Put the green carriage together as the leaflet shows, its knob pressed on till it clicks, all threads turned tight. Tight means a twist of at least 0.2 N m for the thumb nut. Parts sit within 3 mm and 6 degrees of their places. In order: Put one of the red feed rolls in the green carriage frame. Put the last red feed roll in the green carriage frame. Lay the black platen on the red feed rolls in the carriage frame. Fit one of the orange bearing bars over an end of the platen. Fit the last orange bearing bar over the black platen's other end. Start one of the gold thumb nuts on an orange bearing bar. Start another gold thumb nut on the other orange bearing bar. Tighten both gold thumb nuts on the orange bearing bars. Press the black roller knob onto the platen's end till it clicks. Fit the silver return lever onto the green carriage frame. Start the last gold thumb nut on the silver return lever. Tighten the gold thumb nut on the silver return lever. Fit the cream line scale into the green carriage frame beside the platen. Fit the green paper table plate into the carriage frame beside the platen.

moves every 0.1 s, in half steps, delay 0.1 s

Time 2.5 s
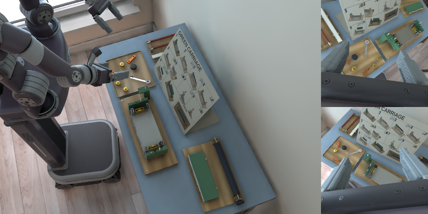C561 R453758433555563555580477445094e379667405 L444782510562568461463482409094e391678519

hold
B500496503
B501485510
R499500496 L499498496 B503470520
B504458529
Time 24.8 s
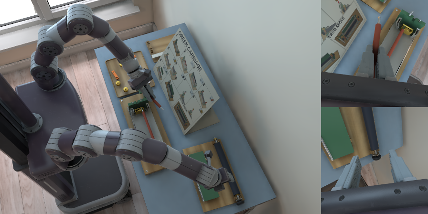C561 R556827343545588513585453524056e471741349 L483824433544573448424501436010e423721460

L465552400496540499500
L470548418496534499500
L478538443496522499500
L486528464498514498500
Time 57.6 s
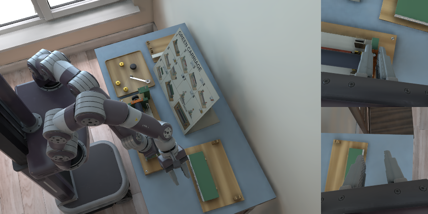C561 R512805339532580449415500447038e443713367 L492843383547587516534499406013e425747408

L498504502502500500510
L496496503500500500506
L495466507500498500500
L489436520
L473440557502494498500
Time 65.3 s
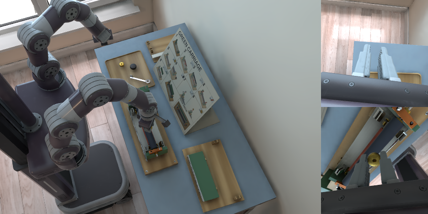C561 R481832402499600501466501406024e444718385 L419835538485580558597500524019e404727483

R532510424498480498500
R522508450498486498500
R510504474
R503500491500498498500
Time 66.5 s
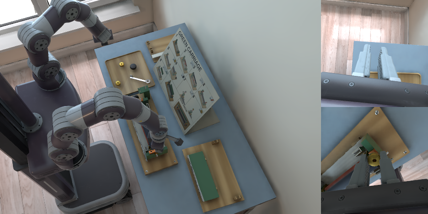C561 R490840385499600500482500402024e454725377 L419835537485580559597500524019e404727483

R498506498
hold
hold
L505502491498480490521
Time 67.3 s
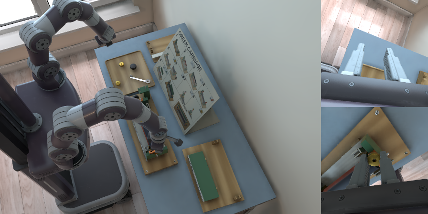C561 R490841385500600500482500402024e454725377 L422837534481585550581485556040e406727484

L523516470494420466500
L523518470494420466500
L521518470495420468500
L522518472493420471500
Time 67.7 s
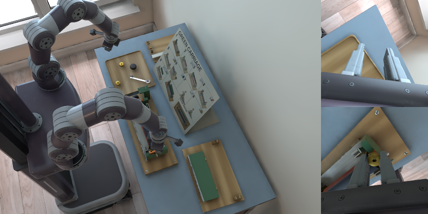C561 R490841385500600500482500402024e454725377 L427840527479592533529473592040e410729485

L522522472493420473500
L524522472493418473500
L523524470492418475500
L524526472492418475500
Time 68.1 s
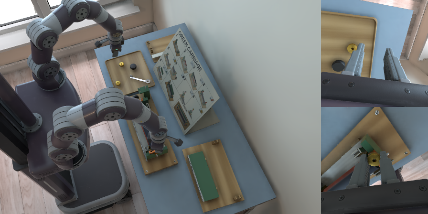C561 R490841385500600500482500402024e454725377 L433845521483597516464479591040e412732488

L524526474492418477500
L522524474492424479500
L521522478493432481500
L515518483493448485500
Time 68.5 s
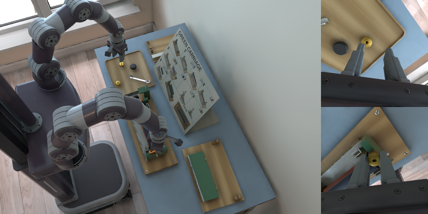C561 R490841385500600500482500402024e454725377 L438851516494600503416493554040e413735491

L510512488496466490500
L503506493497482494500
L499500496
hold
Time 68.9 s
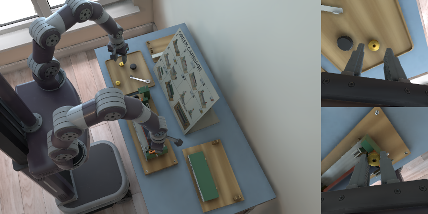C561 R490841385500600500482500402024e454725377 L440854514500600499406500534040e413737492

hold
L500510502
L501524504
L501534504
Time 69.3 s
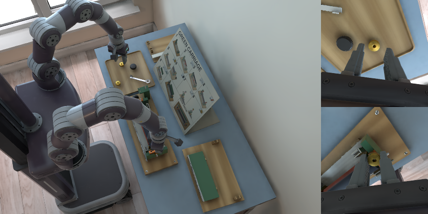C561 R490841385500600500482500402024e454725377 L441856515500600499406501534040e413738492

L500538502
L500532500
L500522500
L498512498
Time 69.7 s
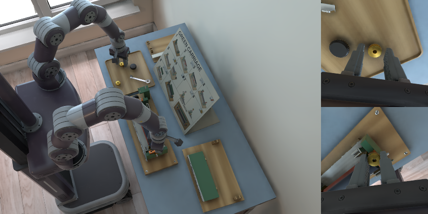C561 R490841385500600500482500402024e454725377 L441863516500600499406500534040e416744495

L500506498
R498502498500500500500
hold
L498498498502500500460
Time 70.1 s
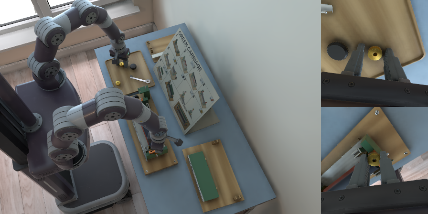C561 R490841385500600500482500402024e454725377 L441865515500600499406500534040e417746496

hold
hold
hold
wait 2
L501470496500498500500
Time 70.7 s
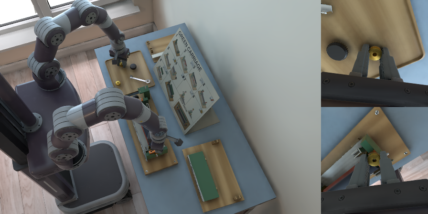C561 R490841385500600500482500402024e454725377 L441865515500600500406500534024e417746495

L504442487500492500500
L513428457500474500500
L524424427500454502500
L533428405500442502500
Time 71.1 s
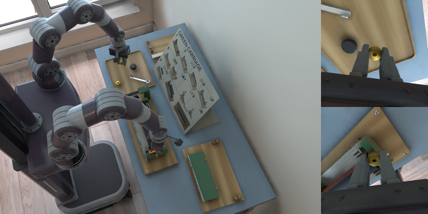C561 R490841385500600500482500402024e454725377 L443853509501600500402500520024e415737490

L535434397500436500500
L535438395498436500500
L535440395498436500500
L535440395500436500500
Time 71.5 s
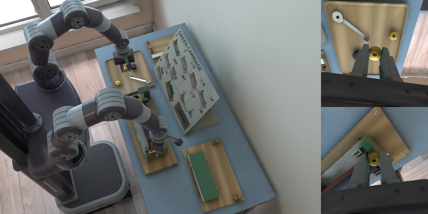C561 R490841385500600500482500402024e454725377 L451839487500600501404500474024e414726474

L537440392500434500500
L536450390498432500500
L539466392498432498500
L534496401500438498500
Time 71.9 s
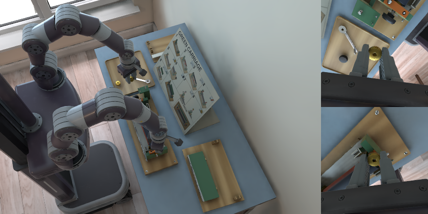C561 R490841385500600500482500402024e454725377 L459827463500600500428500430024e412720460

L528524414500446500500
L519538442498462500500
L509538470498480498500
L502524488
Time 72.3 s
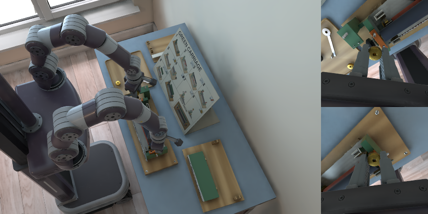C561 R490841385500600500483500402024e454725377 L465833448499600500456500410024e418723452

L499506496500498498500
hold
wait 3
L498500500
hold
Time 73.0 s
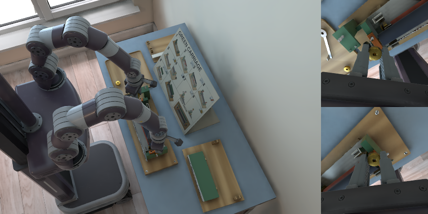C561 R490841385500600500482500402024e454725377 L465835447500600500457500410024e419725451

hold
hold
L510502500
L520508501500498500500
L518514501
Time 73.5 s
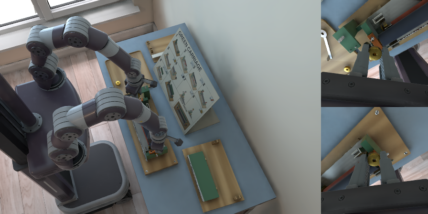C561 R490841385500600500482500402024e454725377 L466835447500600500457500410024e420726451

L510518500
L504518499
L500514498
L498512498
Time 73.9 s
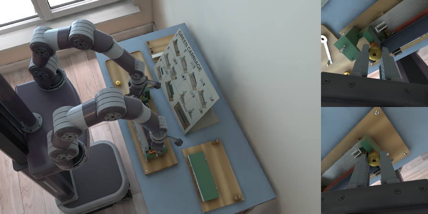C561 R490841385500600500482500402024e454725377 L469839447500600500458500409024e424729451

L498512500
L498508500
hold
hold
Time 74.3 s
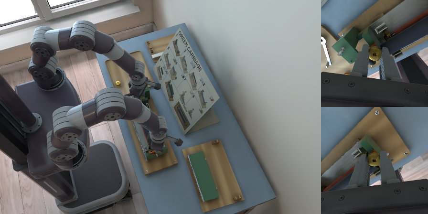C561 R490841385500600500483500402024e454725377 L469840447500600499458500409024e425730451

R498502498500548500500 L498508500498548500500
R498502500500598500500 L498508500498598500500
R498502500500616500500 L496508501500616500500
R498502500500616500500 L496508499500618500500
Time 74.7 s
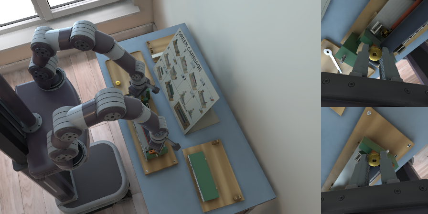C561 R490842385500600500449500414024e454725377 L469840447500600499429499430024e425730451

R498502498498616500500 L494508499498618500500
R498502498498616500500 L494508501498618500500
R498502498500616500500 L494508503498616500500
R498502498500618500500 L494508501500618500500
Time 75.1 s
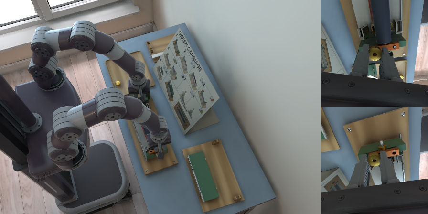C561 R491842385500600500401500484024e454725377 L469840447501600499401501510024e425730451

R498502498498618500500 L496508501500618500500
R498502498498616500500 L498504498498618500500
R498502498500616500500 L496500499498616500500
R498502498500618500500 L496498499500616500500
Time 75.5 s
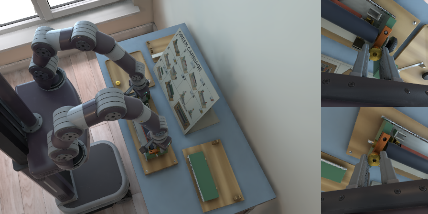C561 R491842385500600500425500566024e454725377 L469842447500600499446501584024e425731451

R498502498500618500500 L496498499500616500500
R498502498500616500500 L496498499498616500500
R498502498500616500500 L496498501498616500500
R498502498498616500500 L496498501500616500500
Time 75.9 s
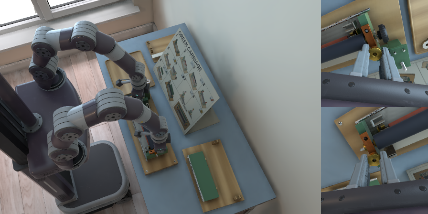C561 R491842385500600500503500600024e455726377 L469842447501600499530501595024e425731451

R498502498498616500500 L496498501500616500500
R496502499500618500500 L496498503500616500500
R496502499500618500500 L496500503500616500500
R496502499498616500500 L496500503500616500500
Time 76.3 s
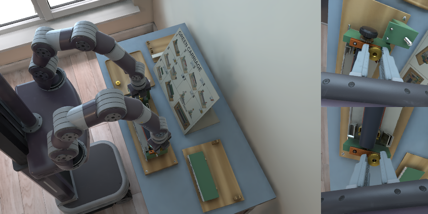C561 R491842385500600500579500562024e454726377 L469842447500600499593500537024e425731451

R496502499498616500500 L496498503500616500500
R496502499498616500500 L498498502500616500500
R496502499498616500500 L498498502500616498500
R496502499498600500500 L500498502498600498500
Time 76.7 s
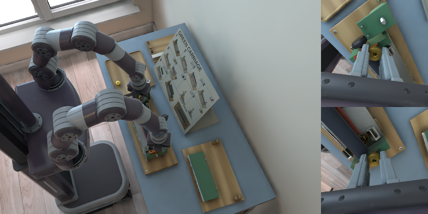C561 R491842384500600500598500479024e454726377 L469842447500600499588500452024e425731451

R498502498500520500500 L500490502500518500500
R498502498500432500510 L500484502502430500510
R498502498500390500507 L500486500502390500507
R498502498500382500500 L500494498502382500500
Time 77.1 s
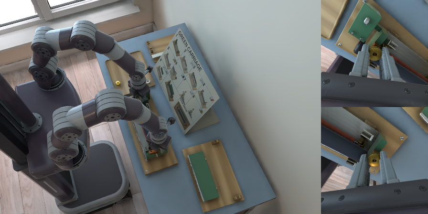C561 R491842384500600500593500464024e454726377 L469840447500600499579499439029e425730451

R498502500500382500500 L500498498502382500500
R498502500500380500500 L500498498502382500500
R500500500500382500500 L498498500502382502500
R498498500500382500500 L496498501502382502500
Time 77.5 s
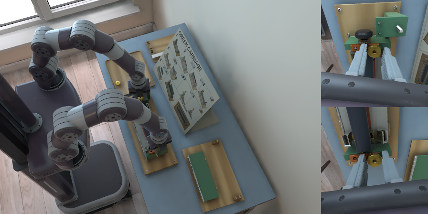C561 R491842384500600500586500551031e455726377 L469840447500600499597500524031e424729451

R498498500500382500500 L498500500502382500500
R498498502500384500500 L498500500500382500500
R498498502500384500500 L498498500500382500500
R498498500500382500500 L498498500502384500500
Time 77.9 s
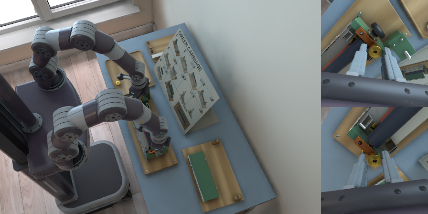C561 R491842385500600500515500599031e455726377 L469840447500600499542501591031e425729451

R496498501500382500500 L498498500502384500500
R496498501500382500500 L498498500502382500500
R496498503500382500500 L498498500502382500500
R498498502500384500500 L498500500500382500500
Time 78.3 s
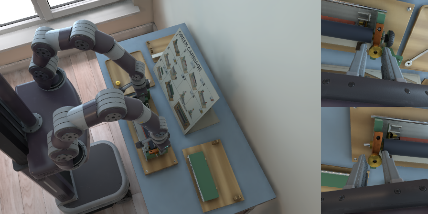C561 R491842385500600500432500573031e455726377 L469840447500600500456500590031e425729451

R498498500500384500500 L498500500500382500500
R496500499500382500500 L498498500502384500500
R496500499500382500500 L498498500502384500500
R498498500500382500500 L498498500502382500500
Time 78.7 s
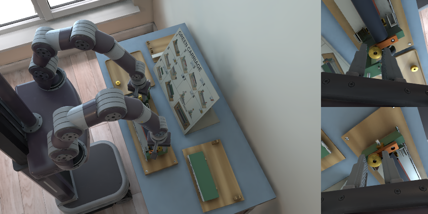C561 R491842385500600500400500493031e454726377 L469840447500600499402500521031e425729451

R498498500500382500500 L498498500502382500500
R496498501500384500500 L498500500500384500500
R496498499502384500500 L498508500500382500500
R498498498502390500500 L498514500502390500500
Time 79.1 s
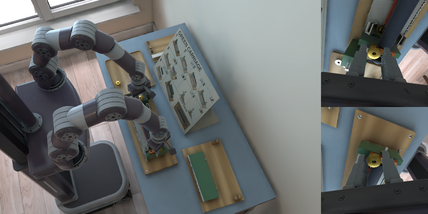C561 R490842385500600499443499418031e454726377 L469840447500600499422499437031e425729451

R500498500500432500500 L498510500502434500500
R498498500500476500500 L498502500500478500500
L498498500500496500500
R498498500
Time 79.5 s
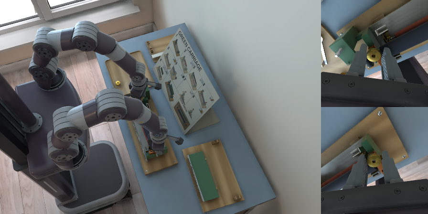C561 R490842385500600500493500400031e454726377 L469842447500600499464499407031e426730451

hold
hold
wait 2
R496498503
hold
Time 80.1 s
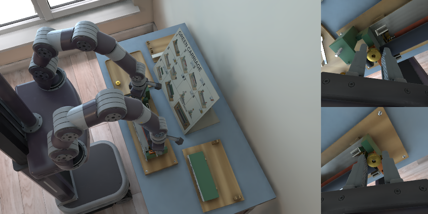C561 R490842385500600500493500400031e454726377 L469842447500600499464499407031e426730451

hold
hold
R498498500500550500469 L496498503500550498469
R498498500500600500500 L496498503498600498500
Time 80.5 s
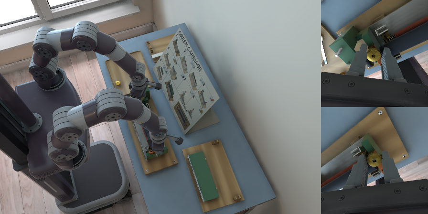C561 R490842385500600500488500401028e454726377 L469842447500600499460499409031e426730451

R498498500498616500500 L496500503498616500500
R498498500498618500500 L498500500500616500500
R498498500500618500500 L498498498498618498500
R498498500500618500500 L498498498498618500500
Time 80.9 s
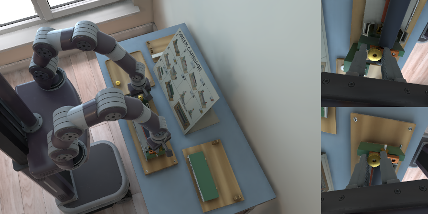C561 R490842385500600500416500446024e454726377 L469842447500600499404500472030e426730451

R498498498498618500500 L498498500498616500500
R498498498498616500500 L498498500498616498500
R498498498498616500500 L498498500498618498500
R498498498500618500500 L498498500498618500500
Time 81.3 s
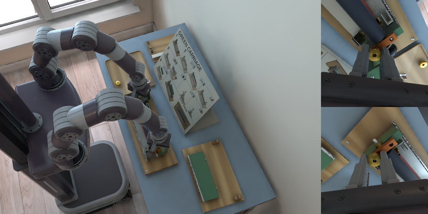C561 R491842385500600500405500532024e455726377 L469842447500600499418501558024e426730451

R496498499500618500500 L498498500498618500500
R496498499498618500500e507498503 L498498500498618498500e492508501
R496498499498618502500 L498498500498618498500
R496498499500618500500 L498498500498616498500
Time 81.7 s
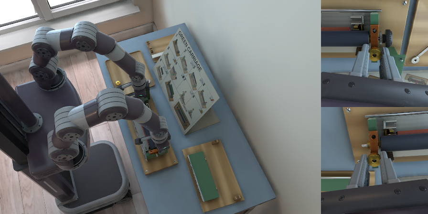C561 R491842385500600500466500594024e455726377 L469842447500600500494500600024e425731451

R494498499500618500500 L498498500498616498500
R494498499500616500500 L498498500496618501500
R494498499500616500500 L498498500496618501500
R494498501500618502500 L498498500498618500500
